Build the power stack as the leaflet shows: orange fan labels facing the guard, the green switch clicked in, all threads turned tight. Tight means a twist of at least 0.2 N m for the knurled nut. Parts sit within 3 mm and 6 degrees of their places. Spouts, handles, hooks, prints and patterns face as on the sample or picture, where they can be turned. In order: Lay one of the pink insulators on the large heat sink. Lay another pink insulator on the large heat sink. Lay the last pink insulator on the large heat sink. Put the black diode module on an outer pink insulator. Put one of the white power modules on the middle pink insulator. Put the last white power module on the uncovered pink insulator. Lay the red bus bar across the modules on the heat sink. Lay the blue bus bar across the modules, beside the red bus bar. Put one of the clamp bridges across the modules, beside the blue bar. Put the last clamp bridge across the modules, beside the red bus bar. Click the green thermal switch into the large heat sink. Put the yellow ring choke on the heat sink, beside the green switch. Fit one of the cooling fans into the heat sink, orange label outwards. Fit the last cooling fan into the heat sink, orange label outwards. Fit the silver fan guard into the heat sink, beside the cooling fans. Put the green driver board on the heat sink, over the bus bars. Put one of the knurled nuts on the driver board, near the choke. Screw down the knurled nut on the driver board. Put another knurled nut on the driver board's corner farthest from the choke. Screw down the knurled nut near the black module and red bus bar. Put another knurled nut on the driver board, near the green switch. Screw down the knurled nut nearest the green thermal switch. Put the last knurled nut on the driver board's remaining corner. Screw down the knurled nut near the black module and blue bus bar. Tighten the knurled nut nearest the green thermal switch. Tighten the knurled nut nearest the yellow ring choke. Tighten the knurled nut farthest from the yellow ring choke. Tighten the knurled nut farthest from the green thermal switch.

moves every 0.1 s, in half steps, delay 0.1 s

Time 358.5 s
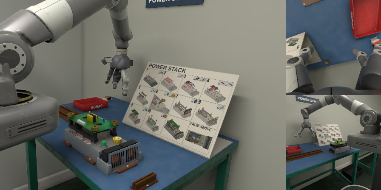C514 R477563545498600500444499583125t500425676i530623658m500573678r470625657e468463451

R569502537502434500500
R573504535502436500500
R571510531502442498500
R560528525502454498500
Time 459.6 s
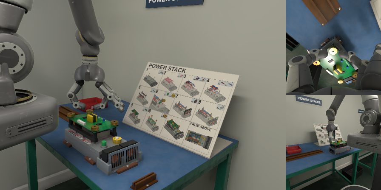C514 R452566465500600500600500506029t500473658i530625657m500525660r470624657e432419406

R500494502
hold
hold
B499500500
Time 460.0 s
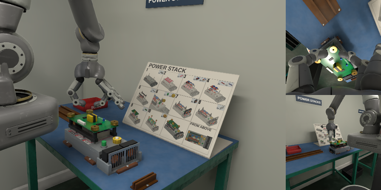C514 R452565465500600500600500506029t500473658i530625657m500525660r470624657e431419406

B490500500
B475500500
B461500500
B454500500
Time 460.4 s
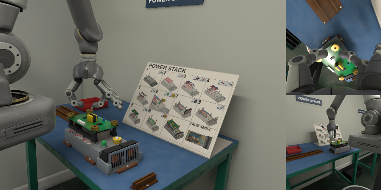C514 R448565459500600500600500506029t500473658i530625657m500525660r470624657e426419397

B455500500
B464500500
B478500500
hold
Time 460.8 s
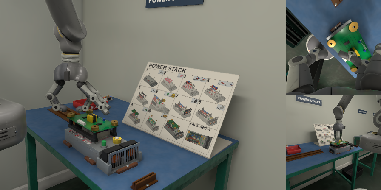C514 R438565443500600500600500506029t500473658i530625657m500525660r470624657e418419383

hold
hold
hold
hold
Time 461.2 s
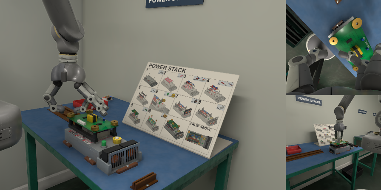C514 R438565443500600500600500506029t500473658i530625657m500525660r470624657e418419384

hold
R506500496t500499500m500501500
R514500488
R536500473
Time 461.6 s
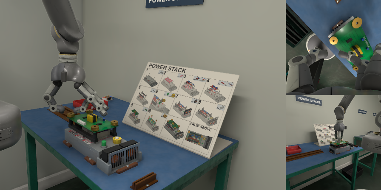C514 R439565442500600500600500506030t500472658i530625657m500525660r470624657e418419383

R559500455
R579500439
R587500433
R579500441
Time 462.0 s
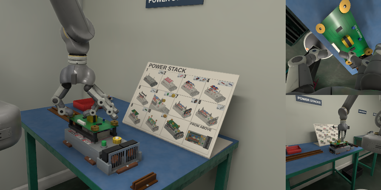C514 R454565431500600500600500506031t500472658i530625657m500526660r470624657e420419379

R561500455
R534502475
R514506488
hold
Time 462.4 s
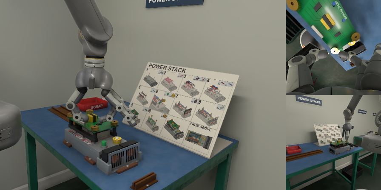C514 R465565423499600500600501506031t500472658i530625657m500526660r470624657e423419378

hold
hold
hold
hold
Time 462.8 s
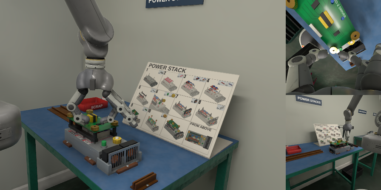C514 R465566423500600500600500506031t500472658i530625657m500526660r470624657e423419378

R500504500t500501500m500499500
R500510500
R500518500
R500522500
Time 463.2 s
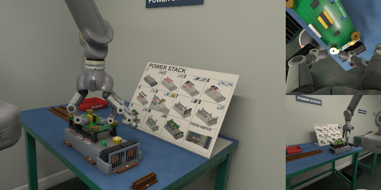C514 R465568423500600500600500506029t500473658i530625657m500525660r470624657e425420379

R500520500
R500512500
hold
hold
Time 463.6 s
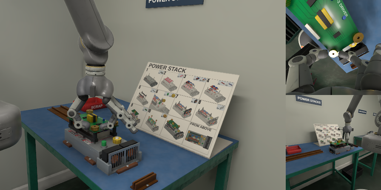C514 R465571423500600500600500506029t500473658i530625657m500525660r470624657e427421381

R500500500
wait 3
R500500500500498500500t500504500m500496500
R500500500500486500500t500507500m500493500
R500500500500476500500t500502499i500498501m500497498r500499501
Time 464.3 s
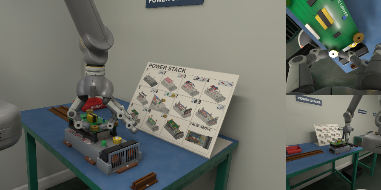C514 R465571423500600500599500511023t500475658i530625657m500522660r470624657e428421381

R500500500500484500500t500501500i500500499m500497500r500501500
Rt500500499i500499500m500497498r500499501
Rt500503498i500496503m500492497r500494505
R500500500500500500500t500506497i500495504m500489495r500492507
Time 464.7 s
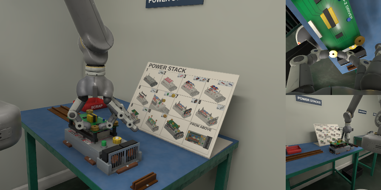C514 R465571423500600500598500518020t500476657i530623658m500520659r470621660e428421381

R500500500500508500500i500493505r500492506
R498498500500544500500t500506498i500492506m500489496r500494504
R498498500500584500500i500493505r500494504
R498500500500600500500i500493505r500492505
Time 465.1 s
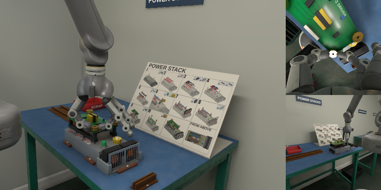C514 R465571423500600500599500484018t500478657i530614665m500519660r470611667e427421382

R498500500500604500500t500506497i500493505m500489495r500492505
R498500500500606500500i500493504r500492505
R498500500500604500500i500493504r500493504
R498500500498604500500i500493504
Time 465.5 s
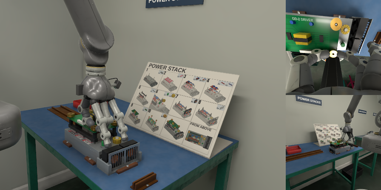C514 R465571423500600500557501418018t500478657i530606670m500519660r470602673e425421383

R498500500498604500500
R498500502500604498500i500496503r500498501e494500504
R498500502500604498500t500504498m500491496
R500498502500604500500t500501500i500501500m500497499r500499500
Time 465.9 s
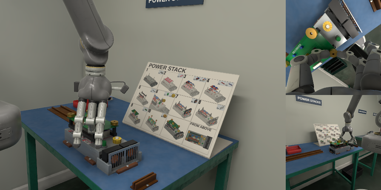C514 R465571422500600500479500402018t500478657i530601673m500519660r470599675e424421385

R500500502500590500500t500499500i500502498m500501500r500501500
R498500502500514500500t500498500m500502500
R498500500500434500500t500496500i500501499m500502500
R502500500500402500500m500502500
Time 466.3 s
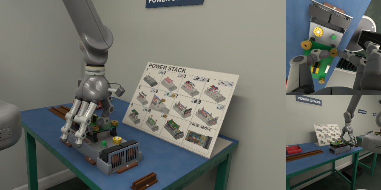C514 R465571423500600500467500406023t500476657i530602672m500522660r470601674e423421385

R502500500500396500500
R500500500500396500500i500506497m500502499r500507496
R500500500500396500500
R500500500500396500500i500511494r500509494
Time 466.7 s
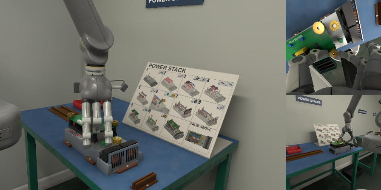C514 R465571423500600500546500411027t500474657i530607670m500524660r470606672e425421384

R500500500500396500500i500511493r500507495
R500500500500396500500i500512492r500508494
R500500500500398500500t500504501i500511491m500496501r500515488
R500500498500398500500t500507501m500490501e512500484
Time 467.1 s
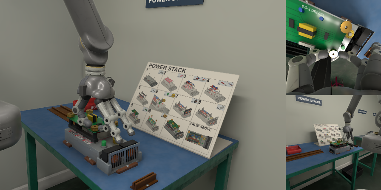C514 R465571423500600500596500472027t500474657i530622660m500524660r470616664e426421382

R500500498500404500500t500501500m500499500
R500500500500442502500t500502498i500501499m500497497r500500499
R500500500500482502500t500505497i500498501m500493495r500493506
R500500500500498500500t500507497i500495504m500489495
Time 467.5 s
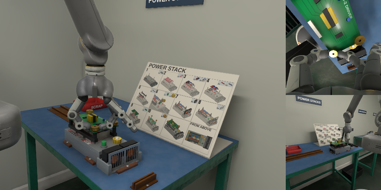C514 R465571423500600500598500518021t500476657i530619662m500521659r470621660e428421380

R500498500i500493505m500491496r500492506
R500498500500508500500t500507497i500495504m500490496r500492506
R500498500500546500500i500497502r500492506
R500498500500586500500t500507497r500492505
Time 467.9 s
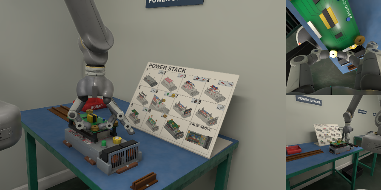C514 R465571423500600500600500503020t500477657i530608670m500521659r470612667e428421381

R500500500500602500500i500500499m500489495r500492505
R500500498500604500500i500501499r500493504
R500500500500604498500t500506498r500493504
R498500500500604498500
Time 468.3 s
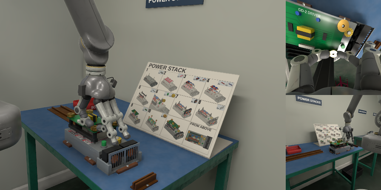C514 R465571423500600500572500430018t500478657i530603673m500520659r470603673e426421383

R498500500500604500500
R500502500500604500500r500497501
R500502500500604500500
R500500500500604500500t500505498i500504498m500492497
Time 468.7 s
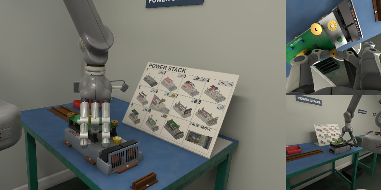C514 R465571423500600500499500400018t500479657i530603673m500520659r470598675e424421385

R500500500500604500500t500502499i500501499m500497499r500501500
R500502500498588500500t500499500i500500499m500501500r500502499
R500502500498514500500t500498500i500499501m500502500
R500502500500436500500t500497500i500496503m500503500r500501500
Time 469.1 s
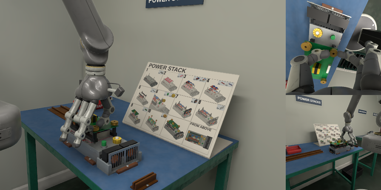C514 R465571423500600500451500413021t500477657i530604673m500522660r470599674e422421386

R500500500500402500500t500497500i500497502e512500486
R500500500500394500500t500496500i500502499r500503499
R500500500500396500500t500498500i500505497
R500500500500396500500i500508495r500506496
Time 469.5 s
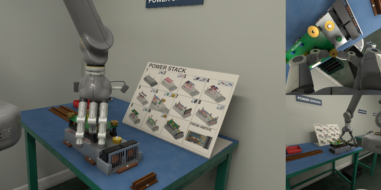C514 R465571423500600500527500404026t500474657i530605672m500524660r470602674e425421384

R500500500500396500500t500499501i500510493r500511492
R500500500500396500500i500511492m500501500r500513491
R500500500500398502500i500508494r500515489
R500498500500398502500t500505500i500514489m500496500r500514489
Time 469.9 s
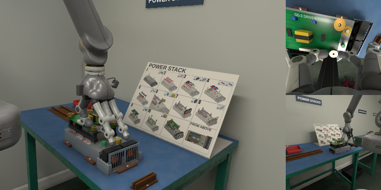C514 R465571423500600500589500454028t500473658i530613667m500525660r470615664e426421382

R500500500500398500500m500490500
R500500498500404500500t500505500m500495500r500505496
R500500498500442500500t500499500m500499500
R500500500500482500500t500501498i500502498m500496497r500498502
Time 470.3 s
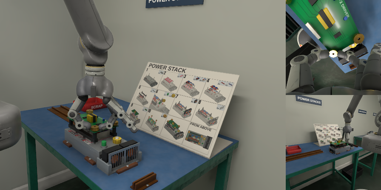C514 R465571423500600500599500517022t500476658i530622659m500521661r470625657e427421381

Rt500504497i500497502m500491495r500493506
Rt500507497i500493505m500488494r500493506
R500500500500508500500i500492506r500492506
R498498500500546500500t500507497i500495504m500489495r500492506
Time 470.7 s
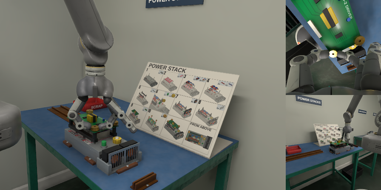C514 R465571423500600500599500516020t500477657i530612668m500520660r470618663e427421381

R498498500500584500500i500498501r500492506
R500500500500602500500r500492505
R498500498500606500500t500505498i500499500m500488494r500492505
R498500498500606500500t500505498i500495503r500492505
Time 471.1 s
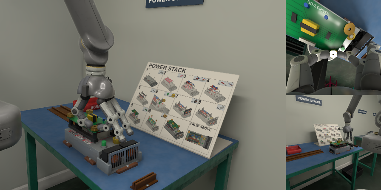C514 R465571423500600500584500446018t500478657i530609669m500520660r470608670e426421383

R498500500500604500500i500493504r500492505e496500502
R498500500500604498500i500493504r500492504
R498502500500604498500
R498502500500604500500i500496502
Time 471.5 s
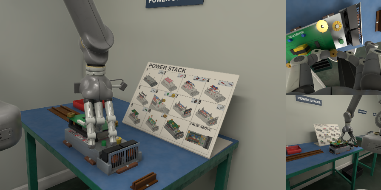C514 R465571423500600500520500402018t500478657i530602673m500520660r470598675e424421384

R498500500500606500500t500504499m500491496r500498501
R498500502500606500500t500501500i500501500m500497499r500501500
R498502502500598500500t500499500i500502499m500501500
R500504500498560500500t500498500m500501500
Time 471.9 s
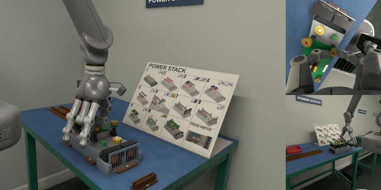C514 R465571423500600501444500417020t500478657i530601674m500521660r470598675e422421386

Rt500496500m500503500
R502500500m500503500
hold
Ri500510494m500502500r500511494
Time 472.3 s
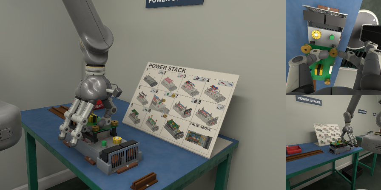C514 R465571423500600500438500422026t500474657i530602673m500524660r470599675e422421386

Ri500515490r500516490
R500500500500494500500t500499501i500515490r500515490
R500500500500458500500i500513490r500513491
R502500498500418500500i500509492r500511491
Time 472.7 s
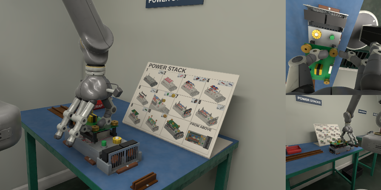C514 R465571423500600500449500414028t500473657i530618663m500525660r470616664e422421386

R502500498500402500500i500506495r500509493
R500500500500398500500i500504497
R500500500500396500500
R500500500500396500500
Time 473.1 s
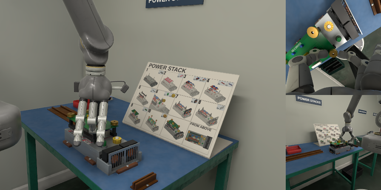C514 R466571422500600500526499403028t500473658i530625657m500525660r470624657e424421384

R500500500500398502500
R500500500500398502500e514500486
R500500500502396500500
R500500500502398500500t500503500m500497500
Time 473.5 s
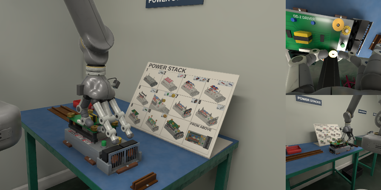C514 R466571422500600500588500452028t500473658i530624658m500525660r470624657e426421382

R498500500500398500500t500507500m500493500
R500500500500402500500t500505498i500499500m500492497r500499501
R500500500500436500500t500511494i500496503m500482490r500496504
Rt500517490i500494505m500473482r500493506
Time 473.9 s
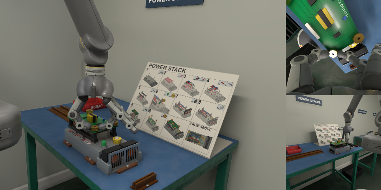C514 R465571423500600500598500517019t500477657i530620661m500519659r470623658e428421380

Rt500519489i500494505m500471481r500491507
Rt500520489i500495504m500470481r500492506
R500498500500502500500t500520489i500495503m500469480r500492506
R502498500500522500500i500495503r500492505
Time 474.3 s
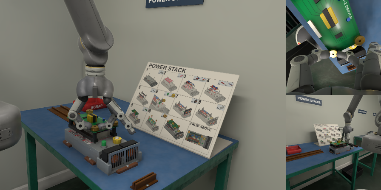C514 R465571423500600500599500517017t500479657i530612668m500519659r470614666e428421380

R502498500500544500500t500520488r500492505
R500500500500554500500i500494504r500492505
R500500500500556500500i500493504r500492505
R500500500500558500500
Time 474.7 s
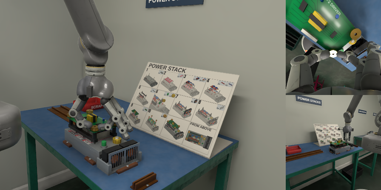C514 R465571423500600500598500480017t500479657i530605672m500519660r470604672e427421381

R500500498500556500500
R500500500500482500500t500520488i500497501r500498501
Ri500497502
R500502498i500496502r500499500
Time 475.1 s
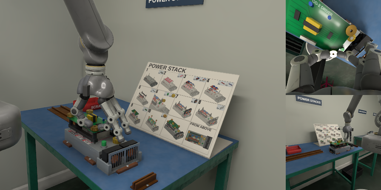C514 R465571423500600500597500477017t500479657i530600674m500519660r470600675e426421381

hold
Ri500499500r500498500
Rt500512494m500479488r500499500
Rt500502499m500496498r500501500
Rt500499500i500501500m500501500
Rt500497500m500503500
Rt500496500m500503500
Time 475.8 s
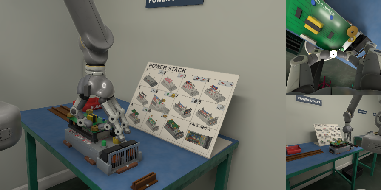C514 R466571423500600500597500477021t500477657i530599675m500521661r470600675e426421381

Rt500495500i500505498m500505500r500504498
Ri500514491r500514491
Rt500498501i500514491m500502500r500519487
Ri500511493r500518487
